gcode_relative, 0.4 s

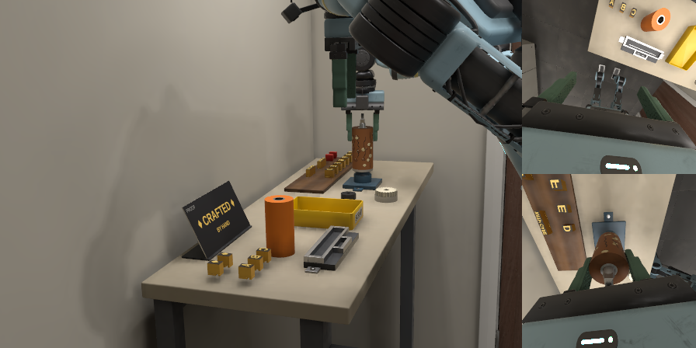R 466 -591 136, 1 0 -100, -100 -7 -1, 56. L 423 88 324, 0 0 -100, 0 -100 0, 110. Base. Camera 286 1145 443, 25 -94 -23, -97 -25 -4

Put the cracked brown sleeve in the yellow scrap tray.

T1 G91 G1 X0.1 Y0.5 Z39.7 A0.0 B0.0 C0.0 S44.4
